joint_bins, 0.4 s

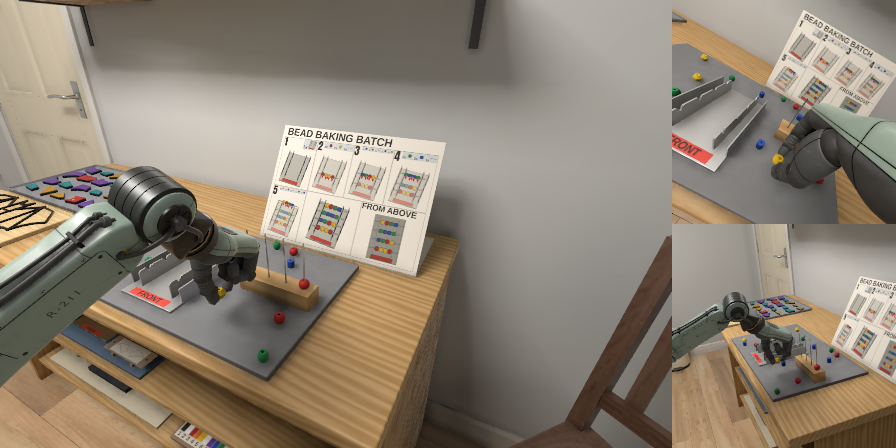R joints 24 -6 121 17 -79 -8, 506 -90 829, 4 17 -98, 99 -17 1, 5, tips 20 39 150, 21 74 151, 8 53 80, -13 50 72. Torso joints 636. Base. Camera 90 -430 1208, 85 27 -45, 30 -95 1

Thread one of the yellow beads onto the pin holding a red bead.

160 163 132 144 82 115 0 128 127 128 127 126 127 128 128 128 128 128 129 128 128 128 128
